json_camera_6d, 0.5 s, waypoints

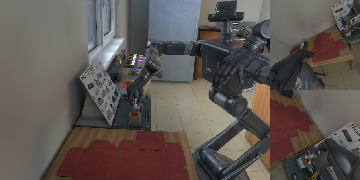R 1 72 1230, -1 93 37, -89 15 -42, 3, tips 16 35 124, 16 60 125, 7 45 63, -10 43 56, -22 42 51. L 357 -28 916, -2 93 36, 96 -8 27, 96, tips 15 12 123, 21 -106 124, 4 -106 125, -13 -107 122, -28 -104 102. Base. Camera 630, 2 -93 -36
{"right": {"position": [0.001, 0.072, 1.230], "rotation": [0.447, 0.333, -0.830, -0.894, 0.152, -0.421], "gripper": 0.003, "thumb": [0.016, 0.035, 0.124], "index": [0.016, 0.060, 0.125], "middle": [0.007, 0.045, 0.063], "ring": [-0.010, 0.043, 0.056], "little": [-0.022, 0.042, 0.051]}, "left": {"position": [0.357, -0.028, 0.916], "rotation": [-0.283, -0.354, 0.892, 0.959, -0.084, 0.271], "gripper": 0.096, "thumb": [0.015, 0.012, 0.123], "index": [0.021, -0.106, 0.124], "middle": [0.004, -0.106, 0.125], "ring": [-0.013, -0.107, 0.122], "little": [-0.028, -0.104, 0.102]}, "base": [0.000, 0.000, 0.000]}

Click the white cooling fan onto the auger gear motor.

{"right": {"position": [0.001, 0.079, 1.233], "rotation": [0.447, 0.333, -0.830, -0.894, 0.152, -0.420], "gripper": 0.000, "thumb": [0.017, 0.047, 0.120], "index": [0.017, 0.049, 0.121], "middle": [0.007, 0.045, 0.063], "ring": [-0.011, 0.042, 0.056], "little": [-0.022, 0.042, 0.051]}, "left": {"position": [0.357, -0.029, 0.916], "rotation": [-0.283, -0.353, 0.892, 0.959, -0.083, 0.271], "gripper": 0.096, "thumb": [0.015, 0.012, 0.123], "index": [0.021, -0.106, 0.124], "middle": [0.004, -0.106, 0.125], "ring": [-0.013, -0.107, 0.122], "little": [-0.028, -0.104, 0.102]}, "base": [0.000, 0.000, 0.000]}
